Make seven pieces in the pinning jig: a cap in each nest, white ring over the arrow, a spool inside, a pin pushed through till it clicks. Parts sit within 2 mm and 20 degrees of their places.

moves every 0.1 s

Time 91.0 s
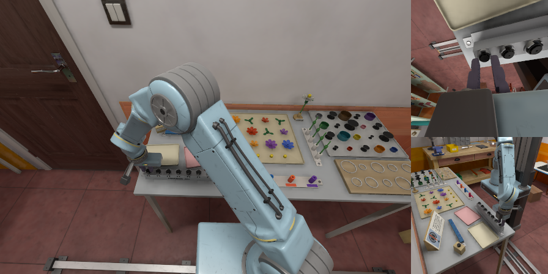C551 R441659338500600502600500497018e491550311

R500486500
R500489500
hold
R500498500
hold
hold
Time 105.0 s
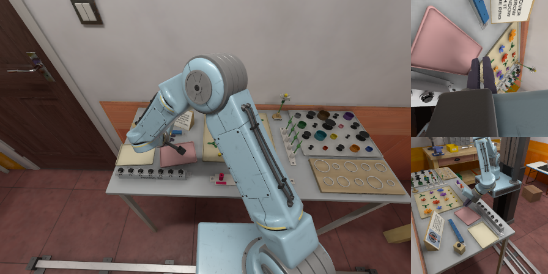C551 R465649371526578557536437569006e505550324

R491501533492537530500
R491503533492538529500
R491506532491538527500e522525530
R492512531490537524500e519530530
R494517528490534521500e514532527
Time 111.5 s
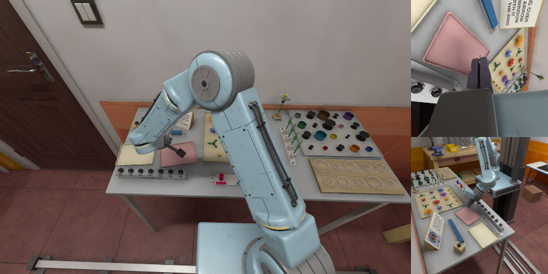C551 R463649365517577561521437574001e505548320

R502500466510470464500
R502500467510471463500
R502500467510472462500
R502500466509474461500
R502501467509476460500
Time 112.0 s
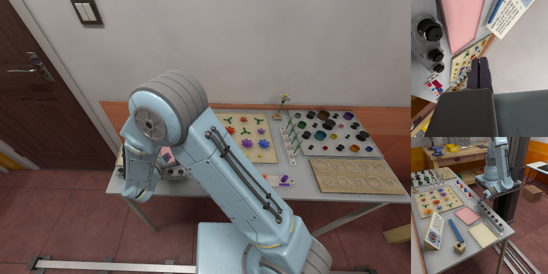C551 R464649346522548585437440550001e484549302

R501501468510477460500
R501505469510479460500
R501509473509483465500
R501513479507488473500
R501514486505492482500
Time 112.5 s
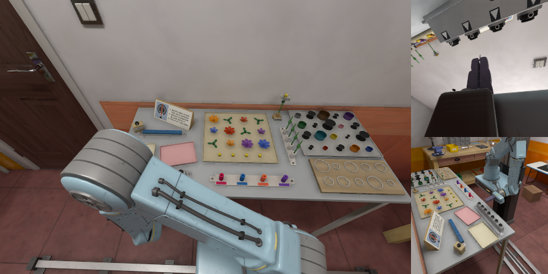C551 R465653331512520597401492514001e464561281

R501513493502496491500
R500510497
R500505500500500500500
hold
hold
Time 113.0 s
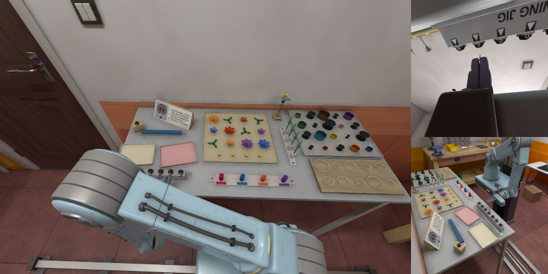C551 R465657329510517598401499511001e460567278

hold
hold
hold
R500499501
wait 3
R500502500
R500505500e498505504
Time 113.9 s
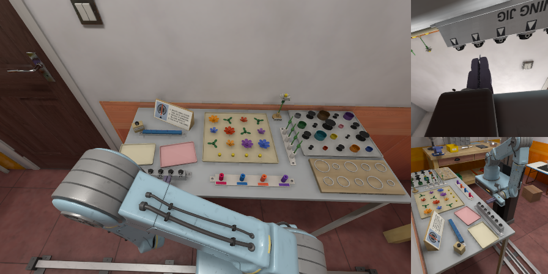C551 R465657329510517598401499511001e460567279

R500508501500499500500e497508506
R501509501
R500507500500499500500
R500506500
R500503501
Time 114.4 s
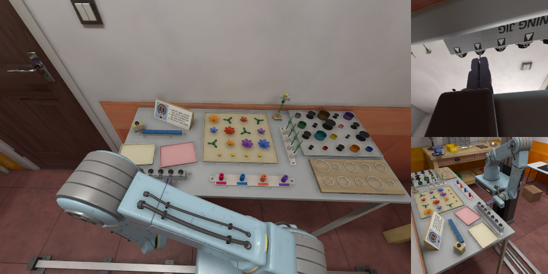C551 R465661330509517598400499509001e459571280

R500501503
R500500503
R500500503
R500500503
R501500503
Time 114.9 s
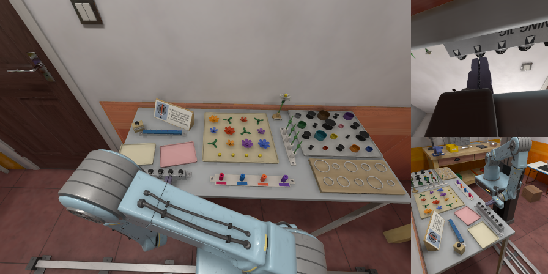C551 R465661331509517598400499509001e459571281

hold
hold
hold
R500500502
R500500504
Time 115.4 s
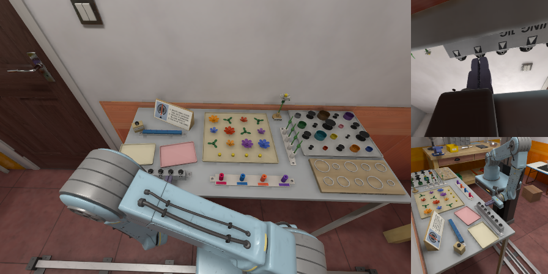C551 R465661332509517598400499509001e459571282

R501500505
R501500505
R501500504
R501500503500500500510
R501500502500500500503
